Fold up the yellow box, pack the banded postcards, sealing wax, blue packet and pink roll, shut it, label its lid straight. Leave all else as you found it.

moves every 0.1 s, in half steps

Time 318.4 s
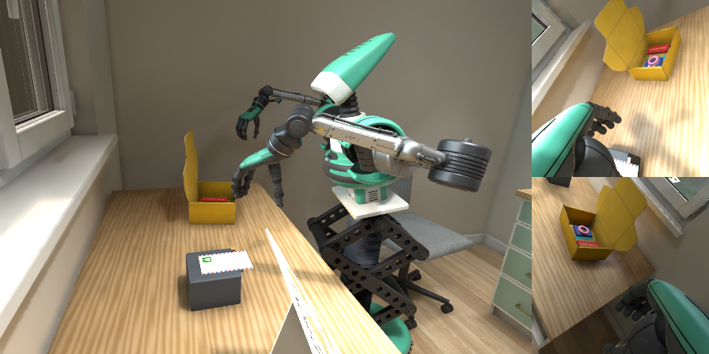C517 R487572616500600500429500430047t515516624i521578625m504578626r488578622l473580610e581538657 L501572432501600500581499442096t515510624i521398625m504397626r487400623l472402605e599542405

Li500495499m500494499r500491499
Ll500497499
hold
R496500496500496504500t500496500i500504500m500504500r500504500l500504499 L496500504500504504500t500496501i500503500m500504500r500505500l500506503
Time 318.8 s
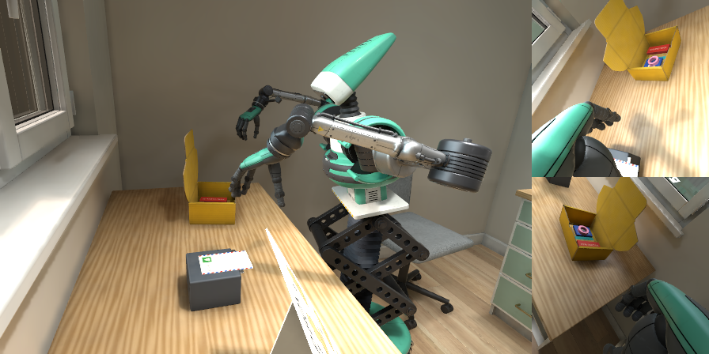C517 R487572616500600500429500430047t515516624i521578625m504578626r488578622l473580610e581538657 L501572432501600500581499442096t515512623i521396625m504394625r487394622l472397603e599542405

R491500483499486514500t500490500i500510500m500510500r500510500l500510499 L487500515499514514500t500490501i500510500m500510500r500511500l500508504
R484500471498476522500t500486500i500514500m500514500r500514500l500510499 L480498526498524522500t500492501i500510500m500512500r500511500
R481498466498470526500l500507499 L475498532498530526500t500494500i500503499m500505500r500504500l500501500
R481498466498470528500l500503499 L473500532498530528500t500495500i500501499m500504500r500503500l500501500
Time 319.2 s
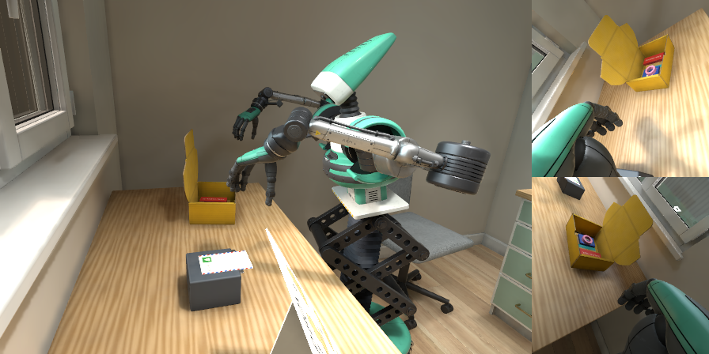C517 R483572611485599498442489419074t515502624i521592626m504592626r488592622l473592608e580540658 L496572437486599499570510429082t515502624i521406626m504405625r487405622l472405607e598543405

R480500468498470528500l500503499 L474500530498530528500t500494501i500501500m500501500
R480500468498472526500 L474500530498530528500t500498500i500501500r500500499
R480500468498472526500 L474500530498530526500m500501500r500501500
R481502466498472526500 L474500530498528526500
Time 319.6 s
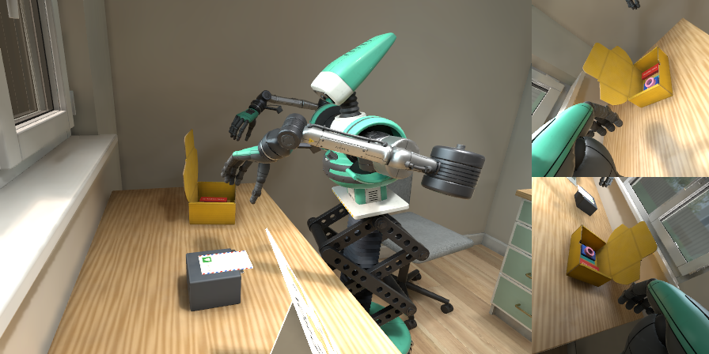C517 R478572604468594492463479410076t515501624i521592626m504593626r488593622l472594607e578542658 L490572443467595503550520416077t515499624i521407625m504406625r487406622l472405607e596545404

R481502466498470528500 L474500528498528526500r500501500
R480500468498470528500 L474500528498530528500
R480500468498470526500 L474502528498530528500
R478502468498472526500 L474502528498528526500
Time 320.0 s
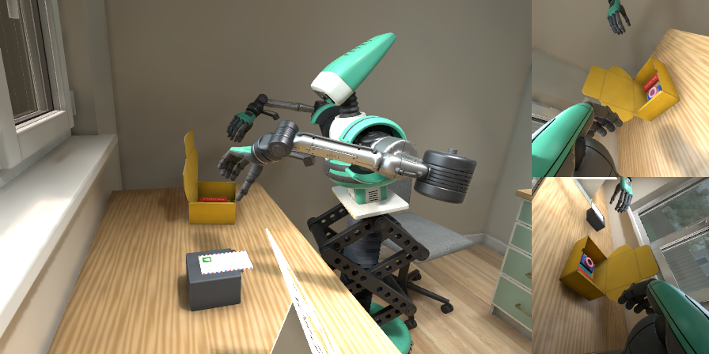C517 R473572597454587482487474404076t515501624i521592626m504593626r488593622l472594607e574545659 L484572449451587510527526407077t515499624i521407625m504407625r487407621l472405607e592547403

R478502468498472526500 L474502530498528526500
R478502470498472528500 L474500530498530528500
R478500470498470528500 L474500528498530528500
R478502470500470528500 L472502528498530526500
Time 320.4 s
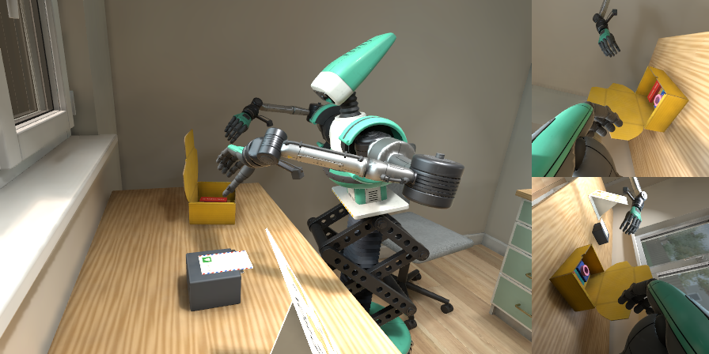C517 R469572591444578472509472404076t515501624i521592626m504593626r488593622l472594607e568548659 L479572455440578518506527404077t515499624i521407625m504407625r487407621l472405607e586550403

R478502468500470526500 L472502528498530526500
R478502468498472526500 L472502528498530526500
R478502468498472526500 L472502528498528528500
R478502470498472528500 L472502528498528528500
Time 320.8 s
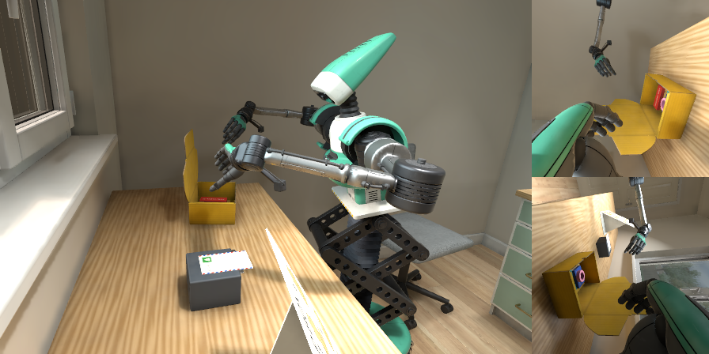C517 R464572583437565458536476410076t515501624i521592626m504593626r488593622l472594607e560552658 L472572462431565532478524405077t515499624i521407625m504407625r487407621l472405607e577552402

R476502470498470528500 L472502528498530526500
R476504470498470526500 L470502528498530526500
R474502468498472526500 L468502528498530526500
R471506464498472526500 L465506531498528526500
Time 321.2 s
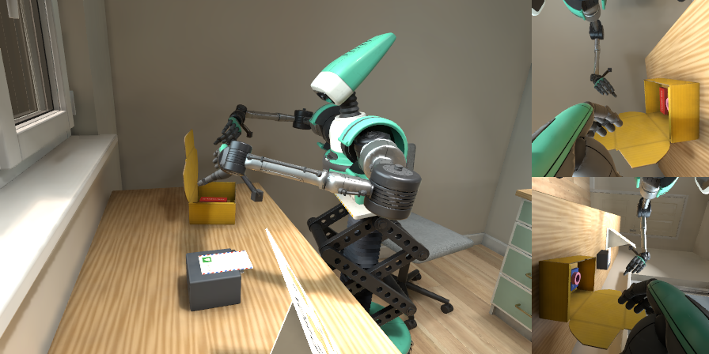C517 R459572576436552443557484420076t515501624i521592626m504593626r488593622l472594607e550556656 L465572468429552547455516412077t515499624i521407625m504407625r487407621l472405607e567556404

R464512453498472526500 L455512539498528526500
R452524444500476522500 L442524550498524522500
R439536433 L429536559499514514500
R443538439500496504500 L436538553
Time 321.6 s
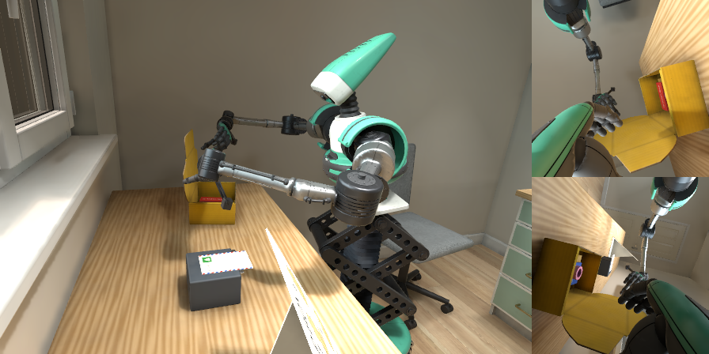C517 R448577564439544435569491429076t515501624i521592626m504593626r488593622l472594607e535563648 L453577479430544556441509420077t515499624i521407625m504407625r487407621l472405607e551563409

R467522463 L463522531
R493506489 L489506509
hold
hold
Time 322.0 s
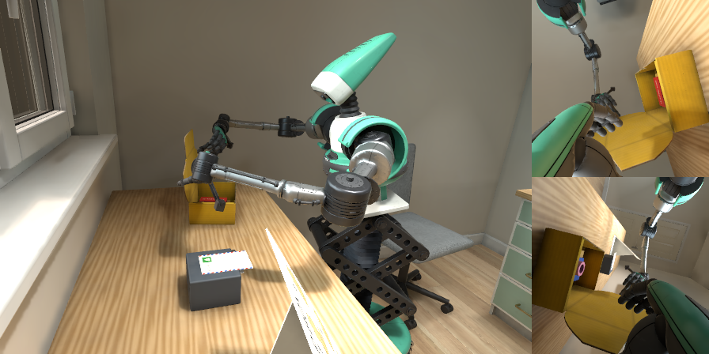C517 R446579561438543434570491429076t515501624i521592626m504593626r488593622l472594607e531565645 L450579481429543556442508419077t515499624i521407625m504407625r487407621l472405607e546565412

hold
hold
R498500502
hold
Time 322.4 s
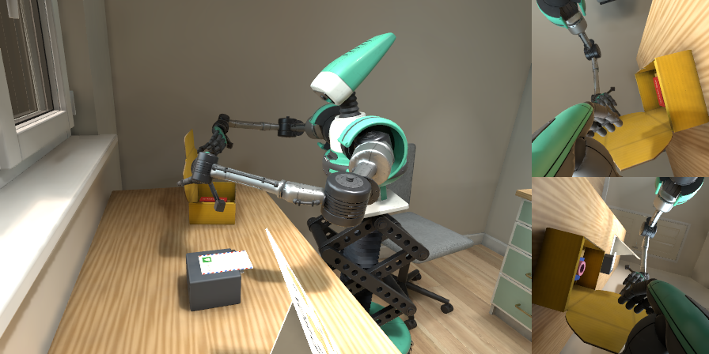C517 R445579561438544435569491429076t515501624i521592626m504593626r488593622l472594607e531565645 L450579481429543556442509419077t515499624i521407625m504407625r487407621l472405607e546565412

hold
hold
R487510489 L485508515
R474520476 L469518532
R467526465 L460526543
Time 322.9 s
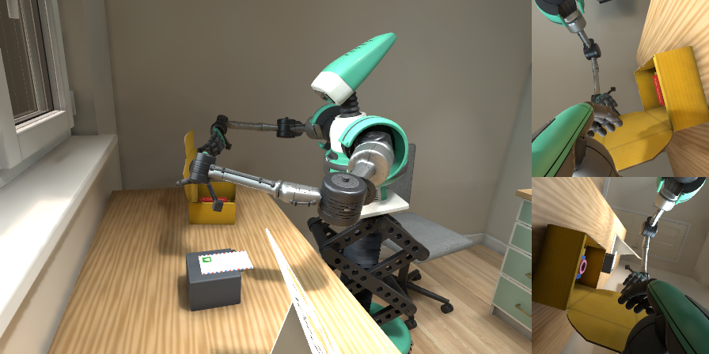C517 R443581559438544434569491429076t515501624i521592626m504593626r488593622l472594607e528567643 L447580484429543556442509419077t515499624i521407625m504407625r487407621l472405607e543566414

R468522467500500502500e472522470 L463524541
R482512478e483518481 L478512526
L493502509
hold
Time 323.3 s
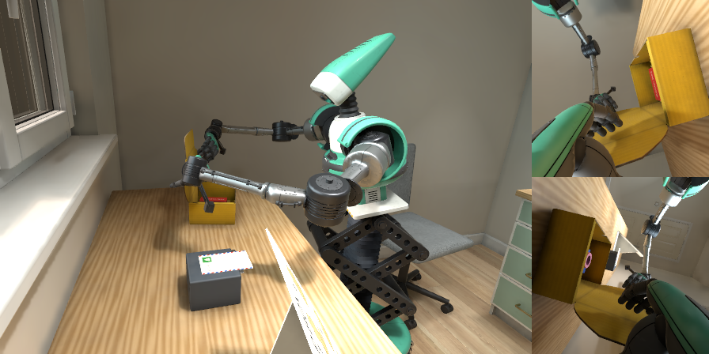C517 R438585554438543434570491429076t515501624i521592626m504593626r488593622l472594607e524570638 L442584490429544556442509419077t515499624i521407625m504407625r487407621l472405607e538568418

L502496500500500502500
hold
L500500500
hold
R502498500
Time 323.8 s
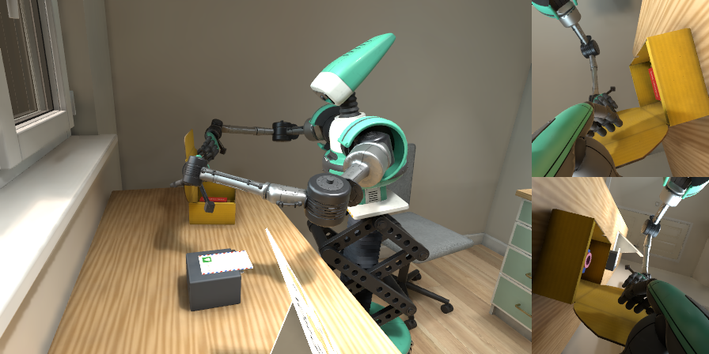C517 R439584554438543434570492429076t515501624i521592626m504593626r488593622l472594607e524570638 L442584490429543556442508419077t515499624i521407625m504407625r487407621l472405607e538568418

hold
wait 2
Rt500506500i500496500m500495500r500495500l500496502 Lt500495500i500505500m500505500r500505500l501512502
hold
Rt500506500i500496500m500495500r500495500l500496501 Lt500495500i500505500m500505500r500505500l500510501
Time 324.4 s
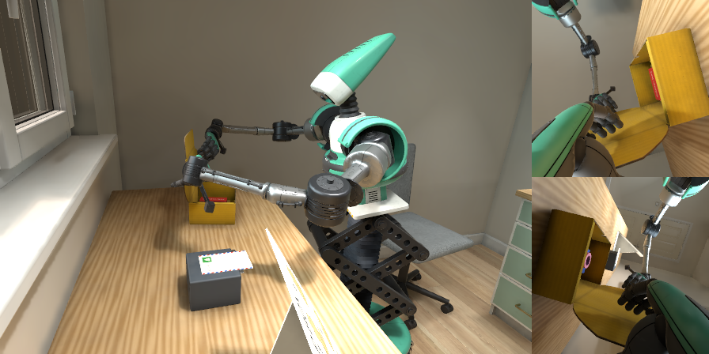C517 R439584554438543434570492429071t515504624i521590626m504590626r488590622l472592608e524570639 L442584490429543556442508419072t515497624i521410625m504409625r487410621l472413608e538568418

Rt500505500i500496500m500495500r500495500l500494501 Lt500495500i500505500m500505500r500505500l500507501
Rt500505500i500496500m500495500r500495500l500494500 Lt500495500i500505500m500505500r500505500l500507500
Rt500505500i500495500m500495500r500495500l500495500 Lt500495500i500505500m500505500r500505500l500506500
Rt500505500i500495500m500495500r500495500l500496500 Lt500495500i500505500m500505500r500505500l500505500
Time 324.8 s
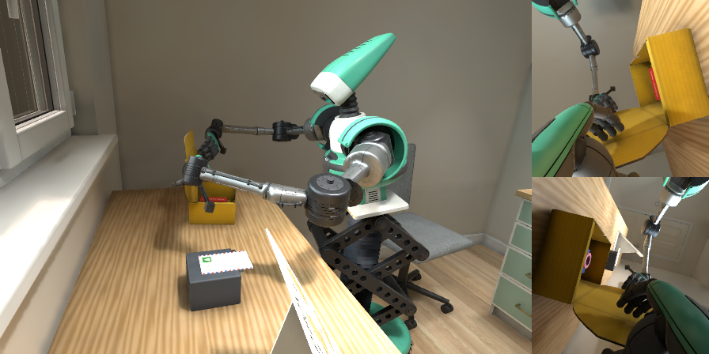C517 R439584554438543434570492429059t515510624i521585626m504584626r488584622l473584609e524570639 L442584490429543556442508419060t515491624i521416625m504416625r487416621l473423609e538568418

Rt500504500i500495500m500495500r500495500l500495500 Lt500495500i500505500m500505500r500505500l500506500
Rt500504500i500495500m500495500r500495500l500495500 Lt500495500i500505500m500505500r500505500l500505500
Rt500504500i500495500m500494500r500495500l500495500 Lt500496500i500505500m500505500r500505500l500505500
Rt500504500i500495500m500494500r500495500l500495500 Lt500496500i500505500m500505500r500505500l500505500
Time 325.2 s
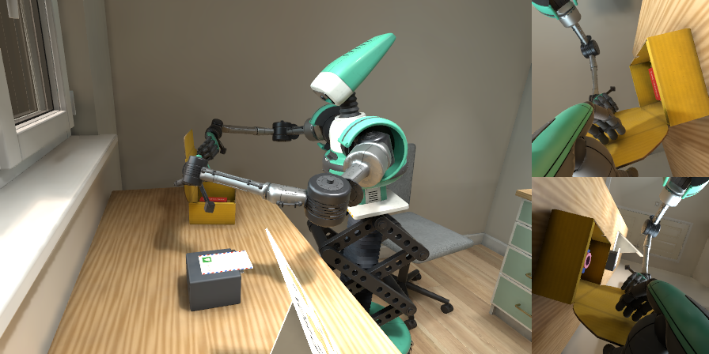C517 R439584554438543434570492429046t515516624i521578626m504576626r488577622l472578609e524570639 L442584490429543556442508419046t515484624i521423625m504423625r488423621l472430609e538568418

Rt500504500i500495500m500494500r500495500l500495500 Lt500496500i500505500m500505500r500505500l500505500
Rt500504500i500495500m500494500r500495500l500495500 Lt500496500i500505500m500505500r500505500l500505500
Rt500504500i500494500m500494500r500495500l500495500 Lt500501500i500505500m500505500r500502500l500505500
Rt500498500i500494500m500494500r500495500l500495500 Lt500501500i500505500m500505500r500499500l500503500
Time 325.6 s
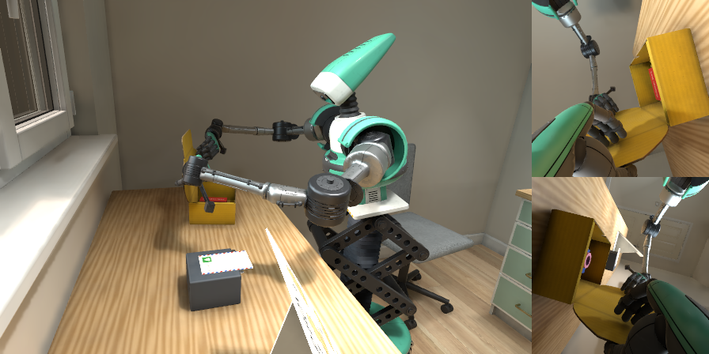C517 R439584554438543434570492429035t515520624i521571626m504569626r488571622l472571609e524570639 L442584490429543556442508419037t515482624i521430625m504429625r488428622l472436609e538568418

Ri500494500m500494500r500495500l500495500 Li500505500m500505500l500499500
Ri500494500m500494500r500495500l500495500 Li500505500m500505500
Ri500494500m500494500r500495500l500495500 Li500505500m500500499
Ri500494500m500494500r500495500l500495500 Li500505500
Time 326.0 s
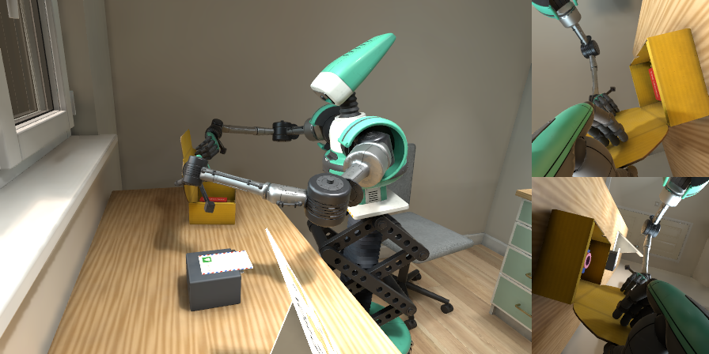C517 R439584554438543434570491429030t515517624i521563626m504561626r488564622l472565609e524570639 L442584490429543556442508419033t515483624i521436626m504433626r488426622l472435609e538568418

Ri500494499m500499499r500495500l500495500 Li500506500m500499500
Ri500494500r500494500l500495500 Li500506500
Ri500495500r500497500l500495500 Li500506500
Ri500495500r500500499l500495500 Li500506500
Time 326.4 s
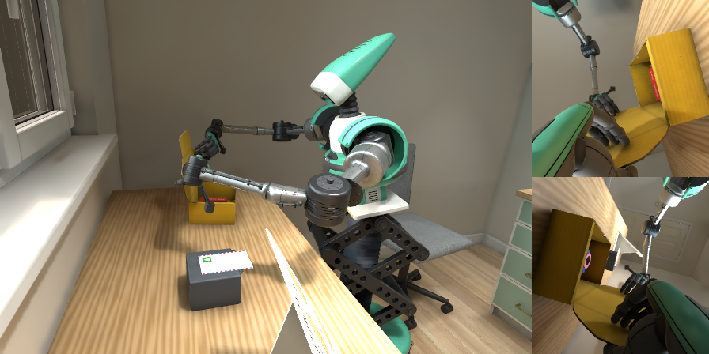C517 R439584554438543434570492429027t515517624i521557626m504560625r488560623l472559609e524570639 L442584490429543556442508419031t515483624i521442626m504432626r488426622l472435609e538568418

Ri500494500l501495500 Lt500496500i500502500m500501500l500501500
Rt501511499i500497499m500499500r500498499l501498500 Lt501483497i499507496m500504498r500502500
Rt501513499i500497498m500498500r500499500 Lt502470492i499513493m500508497r500503499l500502500
Rt501515498i500496498m500496499l500498500 Lt503466489i499518491m500509497r500505499l500502500
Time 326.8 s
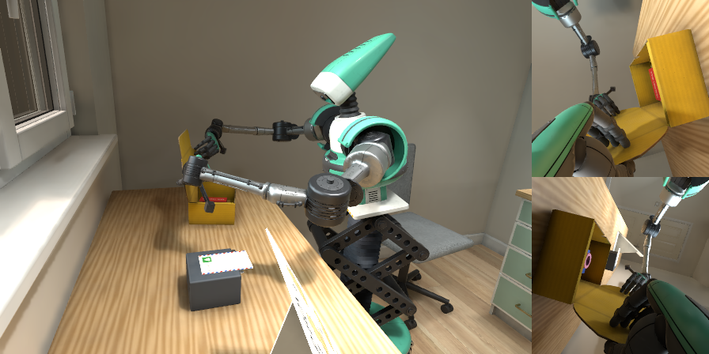C517 R439584554438543434570492429020t515520624i521551625m504560625r488560622l473554609e524570639 L442584490429543556442508419020t515475623i521446625m504434624r488427622l472436609e538568418

Rt500512498i500496498m500496499r500499500 Lt502477492i499517492l500502500
Rt500510498i499493498m500495499l500497500 Lt501484495i496521491m500506499r500503500l500502500
Rt500509498i499492497m501495498r500499500 Lt501484494i495521491m500505499r500503500l500502500
Rt501510498i499492497m501494498r500498499l500498500 Lt502489497i499519493m500503500r500502500
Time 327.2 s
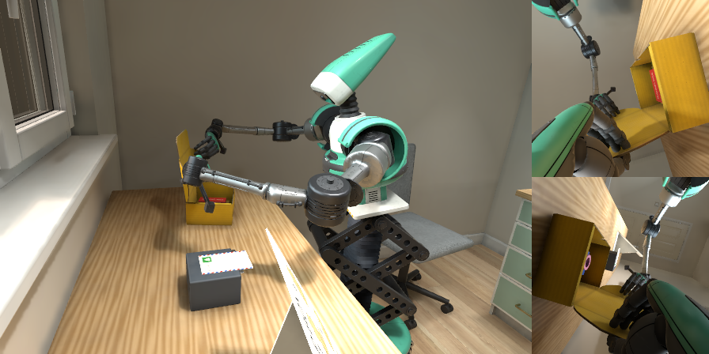C517 R439584554438543434570491429008t515529623i521549624m504556625r488559622l472552609e524570639 L442584490429543556441508419002t515464621i521449624m504444622r488432621l472439609e538568418

Rt501511498i499491497l500498500 Lt502495499i499515494m500499501l500501500
R502500500t501512498i499490497m500495499 L500500500t502494499l500501500
R502500500502504500500t501513497i499488496m500494499l501498499 L502500500500498500500i500512495
R504500502t501514496i499487494m500494498l502497499 L504498498500496500500t502493498i502510496m500499501l500501500
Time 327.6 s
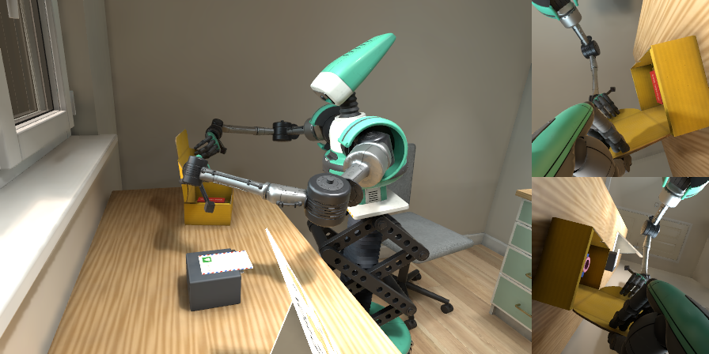C517 R439584554438543434570491429004t515532623i521548625m504554624r488557621l472550610e525570639 L442584490429543556441508419004t514467623i517452624m504444623r488433621l472440609e538568418

Rt501515495i498486493m500493497l501498499 L504500498t502493498
R502502504500504500500t502516495i498486493m500493497 L504500498498496500500t501491498l500501500
R502500504t502517495i498485493m500492497r500499500 L504500498t502488496i500512494m500501499l500501500
R504500504t502518494 Lt503485495i500514493m500503499r500501500l500501500
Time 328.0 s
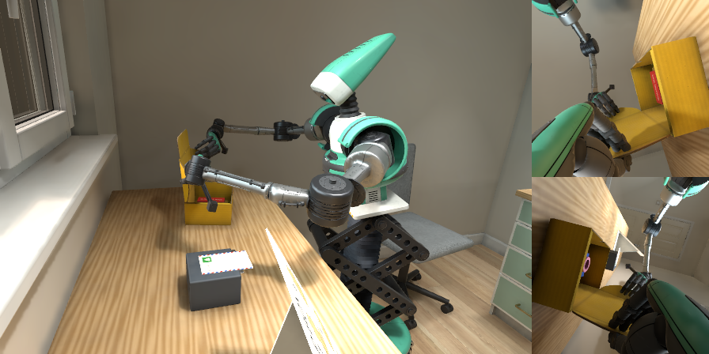C517 R440584554437543435569492428002t515533623i522547625m504553625r488557621l472549609e525570640 L443584490428544554443508418004t515466623i521452625m504443623r488433621l473441609e539568417

R504500504500504500500t503519494i497484493m501491496 L504500498500496500500t503482493i498516492m500503499l500502500
R502500506500506500500t503520493i498483492r500499500l502499500 L506500496t502479492i496517492m500503499r500502500
R502500506 Lt503477490i497519490m500503499r500502500
R504500506t503522492m501491495r500499500 L504500496498496502500i496520489m500503498r500502500l500502499
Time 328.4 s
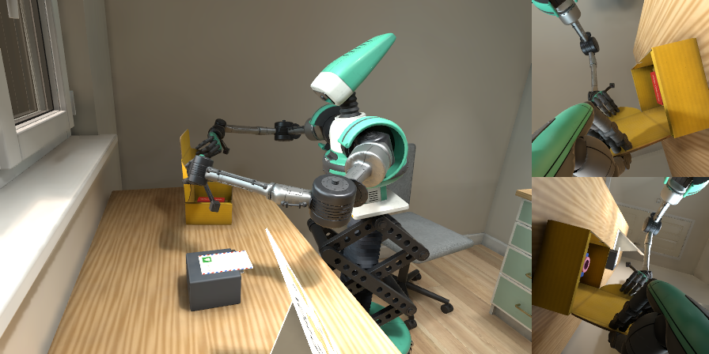C517 R441584554436543436568492427001t515533623i520546624m504552625r488556621l472549609e527570641 L444584490428543554444509418001t515464622i522451625m504445623r488435621l473443609e540568416

R504500506502504500500t503523491i498483491r500498500 L504498496t504475489i496524487m500507497r500502500
R504498506502506498500t504524490m500491495 L504498496r500502500l500501500
R503498508 L504498494500496500500
R503498508t504527489i497480490m500488495r500498499l502498499 L504498494r500502500
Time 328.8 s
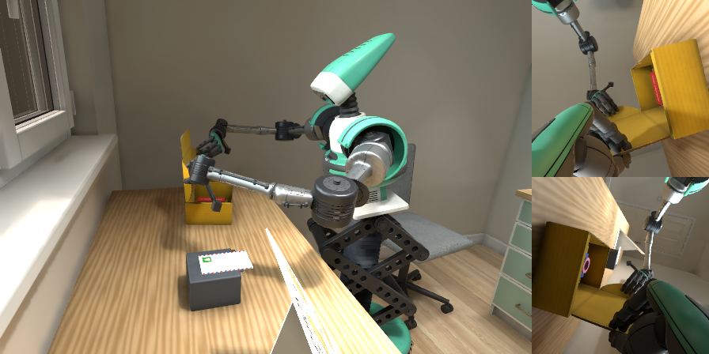C517 R442584554435543437567492426000t515534623i521546624m504552625r488555621l472549609e528569642 L445584490427543553445508417000t514464622i521452625m504446623r488437621l473444609e541568416

R503498508500506500500t505528488i497480489m501488494r500497499l503498499 L504498494498494500500
R503498508 L505498492
R503498510502506500500t506530487i497480489m504487493 L505498492m501507497r500502500l500501500
R503498508502506500500 L507498492500494502500
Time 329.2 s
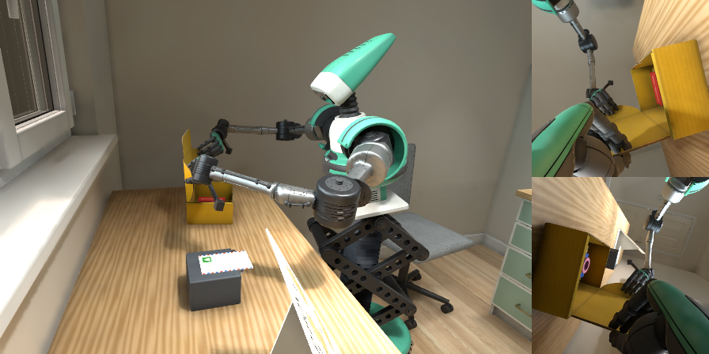C517 R443584554435544438566492425000t514534623i521546624m502552626r487553620l472549609e529569642 L446584490426544552446508416000t514464622i521452625m504446623r488439621l473444609e542567415

R508498505500508500500 L510498497498492502500
R512498501500510500500 L512498499498492500500m501508496r500502500l500502500
R516498501 L514496501498492500500
R516498499502508500500 L514496503
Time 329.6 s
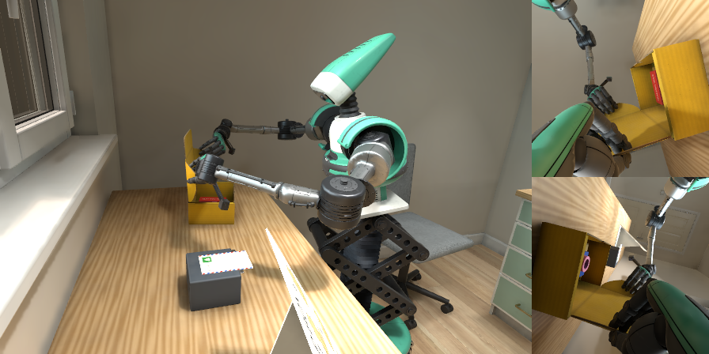C517 R445584554432543440563493423000t515534623i521546624m503551625r487553620l472548609e531569644 L448584491424544549449508414000t515464623i521452625m505447623r488442621l473446609e545567413

R514496497502508498500 L514498505498494500500t505475489r500502499l500502499
R514496495500508498500 L514498505498494500500
R516498495500506500500 L513498507500492500500t504481493i497519490m500504498r500501500l500501500
R514498495 L511498507t503484494i497518491m499503498r500499501
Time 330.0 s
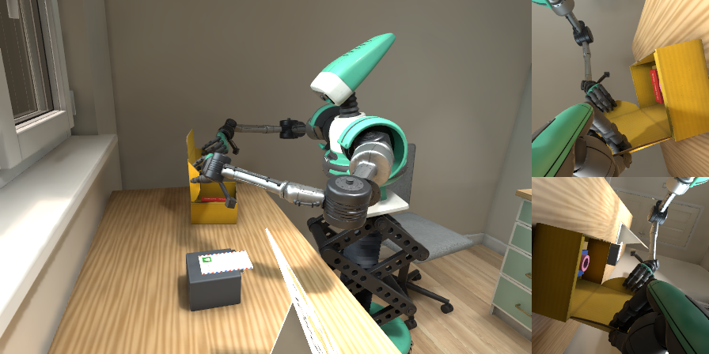C517 R448584553430544444560493420000t515534623i521546624m503550625r487552620l472548609e533567646 L450583492423544545453507412000t515465623i521453625m505448622r488443620l473447609e548566412

R508498497500502500500 L508498505r500500501
Rt505526489i497482490m502491494l501500500 Lt503483494i497517492m500502499
Rt505528488i497481490r501499500 Lr500501500
Rt505526489i497482490 Lt503480493r500502499l500501500
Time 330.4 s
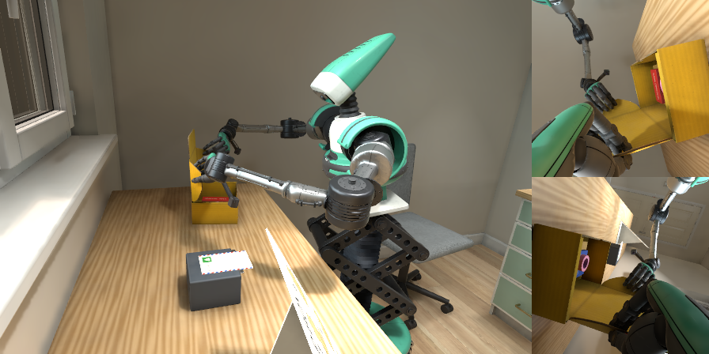C517 R449584553429544444559493420000t515534623i521545624m505548624r488552620l472548609e534567647 L451583492422544545453507412000t515466623i521454624m504449622r488443621l473447609e548566411

Rt504520493i498486493m499494497r500500501 Lt503481494i497514493m500501500
R502500494502508500500 L502500506498494500500t504476491i497517491m500502499
R507502487504518500500 L505502514496482500500t504473489i497519490m500503498r500501500l500501500
R512502481504526500500t504523491i498485492r500498499 L510502523494474500500t504472488i496520489m500504498l500502499
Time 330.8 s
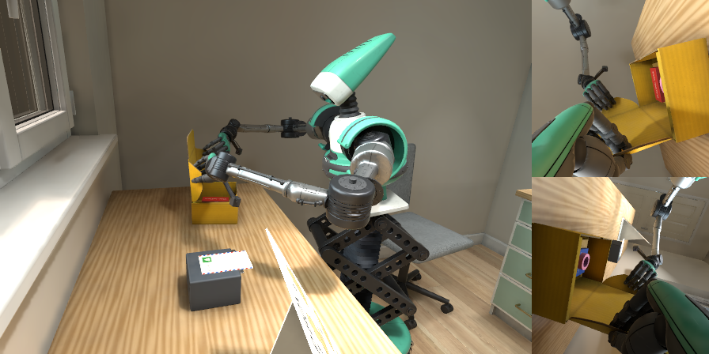C517 R449584552428545447556494417000t515533624i520545624m503548624r488552621l472548609e535566648 L451584493421545542456507410000t515466623i522454624m504450622r488445620l473448609e549565411

R514504477504530500500t505526489i498484491m502494496 L512502527494470502500t505470487m500505498
R512504477504530500500t505529487i498482490m502493496r500498499l501499500 L508504527496472500500m500504499r500501500l500501500
R508506475502526500500t506530487i497481490e496472502 L504506528498474500500
R504506474502524500500i497480489l500499500 L502506528496476500500
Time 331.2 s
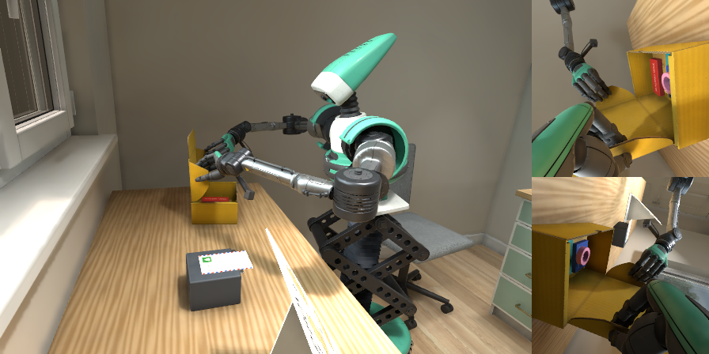C517 R451584548418545466537497407000t515535623i521546624m506548624r488550620l473548609e536562649 L453584497414545522477504403000t515465623i521453624m504451622r488446620l473449609e550560409

R502508474502524498500r500499500 L502508528496476500500
R506508478502518494500 L504508524498482494500e483478507
R511510485501510486500 L510510521501490484500t504472488i497522488r500501500l500501500e485484507
R517512493502504478500 L517514515502498478500
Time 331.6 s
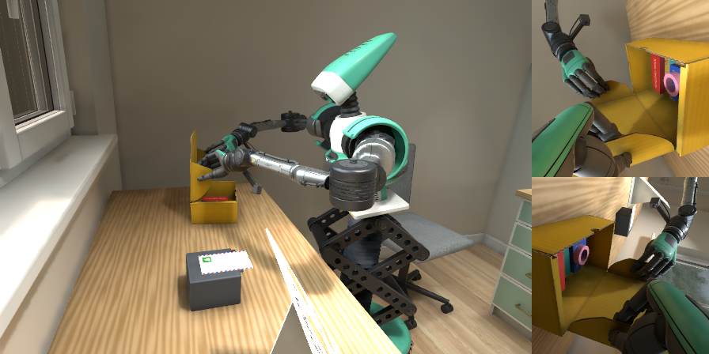C517 R452585545416549477524497403000t516535623i521546624m506547623r488549620l473547609e534559648 L454584500413549510491503400000t515465623i521453625m504452622r488447620l473450609e548555410

R520518498502500474500 L521518512500502474500
R524526500501498482500 L525528510
R530536500500498496500 L531538509500502496500
R532542501500500506500 L533544509500502506500
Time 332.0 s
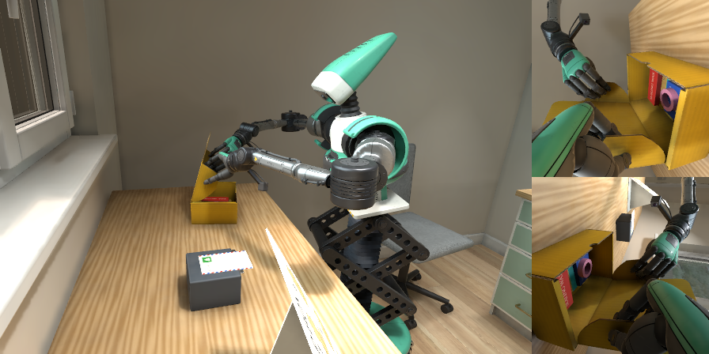C517 R458589545421557478524496403000t516534623i521547624m506546623r488549620l473547609e535559649 L459588501418556510491504401000t514465623i521453625m504452621r488447620l474451609e549555410

R528540498499500508500 L527544508499502508500
R522536500499498508500 L521542508500502506500t507471487r500501500l496499500
R518536501499498508500i497479488m499496498r500499500l500501500 L516542505500502506500t508470487l493499501
R516534501499498508500 L512542503500500506500t509470487l490498501
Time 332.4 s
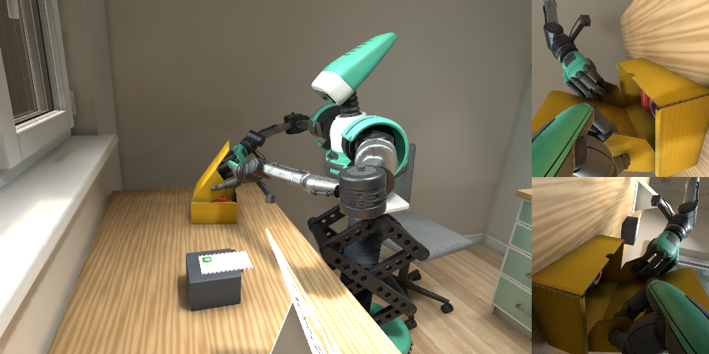C517 R462595546417551478524497403000t516534623i521547624m505546623r488549620l473547609e539561651 L464594501414549510490503401000t512465623i521453625m504452621r488448620l479452608e554559408

R512534501499500508500 L508540503500500504500r500501500l487498502
R508528501500500506500 L504534502500500500500
Lt513469486r500501500l484498502
Lr500501500l482498501
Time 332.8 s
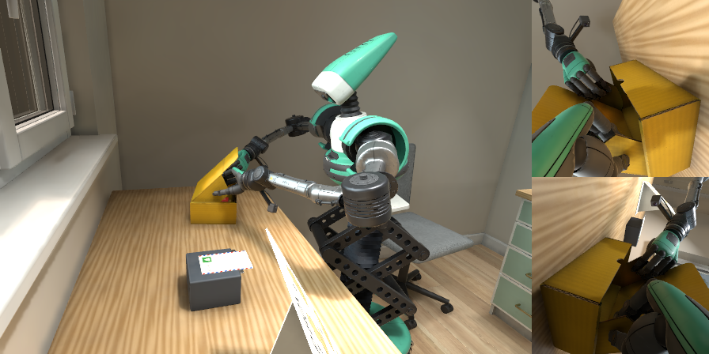C517 R464599546414546478524498403000t515534623i521547624m504546623r488548620l473548609e541564651 L466598501411544510490502401000t511466623i521453624m504452621r488449620l479450608e556563408

Lt514469486l481499501
Ri497478488m500497499r500499500 Lr501502500l479498501
hold
Rt503516495i498489495m500498499 Lt515469486i497521489l477498501
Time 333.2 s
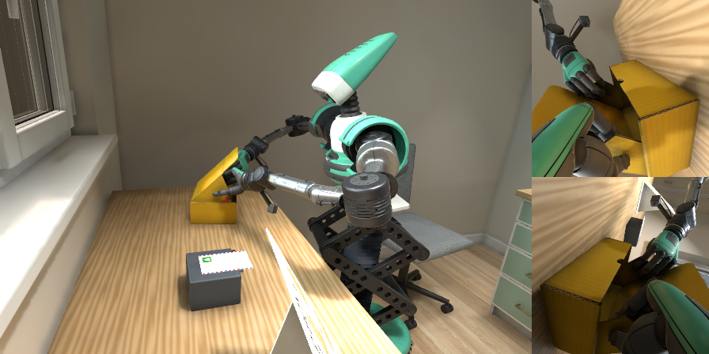C517 R464599546414546478524498403000t515534623i521547624m504547623r488547620l473548609e541564651 L466598501411544510489502401000t511466623i521453624m504452621r488450621l479449609e556563407

Rt500499500i501500500m500500499r500501500 Lt515469485r500502499l476498500
Ri501501500m500501500r500502500l500501500
Rt501499500i502502501m500501500r500503500l500502500 Li497520489l474498500
Rt501500499i501503500m500503500r500503500l500503500 Lt514469486l473497500
